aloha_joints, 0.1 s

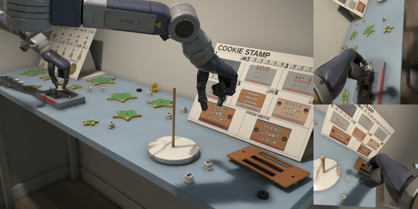R joints 94 81 -93 57 104 -50 -34, 405 -674 189, 0 0 -100, 98 -20 0, 21, tips 15 22 125, 15 72 125, 7 43 74, -10 40 66, -22 40 59. L joints 48 61 -117 113 30 -51 35, 370 43 89, 2 7 -100, -64 76 4, 3, tips 15 -35 124, 16 -60 125, 7 -45 63, -10 -42 56, -22 -41 51. Torso joints 699. Base. Camera -246 -1144 473, 65 67 -34, 72 -70 0
[0.830, 1.064, -2.043, 1.972, 0.527, -0.889, 0.604, 0.03, 0.015, -0.035, 0.124, 0.016, -0.060, 0.125, 0.007, -0.045, 0.063, -0.010, -0.042, 0.056, -0.022, -0.041, 0.051, 1.644, 1.416, -1.628, 0.994, 1.814, -0.870, -0.589, 0.22, 0.015, 0.022, 0.125, 0.015, 0.072, 0.125, 0.007, 0.043, 0.074, -0.010, 0.040, 0.066, -0.022, 0.040, 0.059, 0.699, 0.000, 0.000, 0.000]

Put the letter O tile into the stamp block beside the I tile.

[0.904, 0.924, -2.020, 2.008, 0.304, -1.164, 0.874, 0.00, 0.017, -0.051, 0.119, 0.018, -0.044, 0.119, 0.007, -0.045, 0.063, -0.011, -0.043, 0.056, -0.021, -0.041, 0.051, 1.615, 1.299, -1.654, 0.916, 1.791, -0.785, -0.671, 0.21, 0.015, 0.022, 0.125, 0.015, 0.072, 0.125, 0.006, 0.043, 0.074, -0.010, 0.040, 0.066, -0.021, 0.040, 0.058, 0.699, 0.000, 0.000, 0.000]
